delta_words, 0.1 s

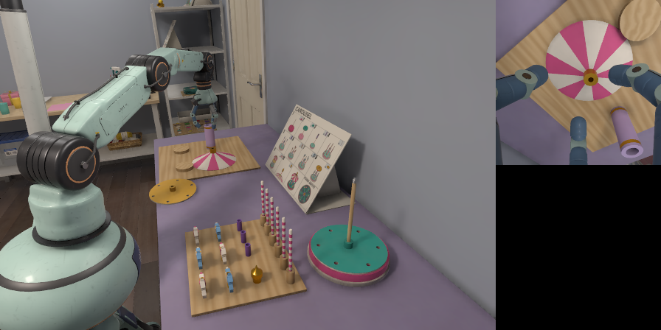R -190 402 1296, 0 100 0, -62 0 78, 65, tips 0 -40 146, 35 20 147, -35 20 147. Base. Camera 616, -2 42 91, 100 5 0

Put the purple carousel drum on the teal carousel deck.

R down 1 away 1 tipaway 0 close 1t500500500i500500500m500500500 B503519498
